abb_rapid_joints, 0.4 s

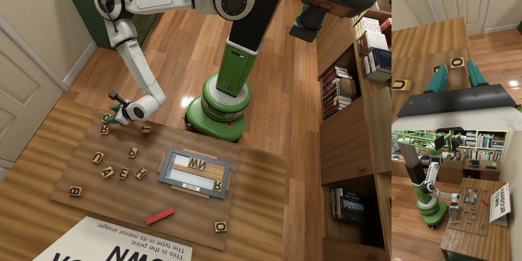R joints 73 81 -147 116 15 -93 -30, 685 -322 78, 23 -77 -60, -96 -28 0, 50. Torso joints 574. Base. Camera 862 155 794, -38 -16 -91, -49 87 6
MoveAbsJ [73.3,81.0,-146.5,116.1,15.0,-92.6,-29.8], vmax, fine, tool0;
g_MoveTo 49.8;
Set_torso [573.7];
Set_base [0.0,0.0,0.0];

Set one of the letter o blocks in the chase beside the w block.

MoveAbsJ [74.2,80.1,-146.3,114.6,13.5,-91.9,-30.9], vmax, fine, tool0;
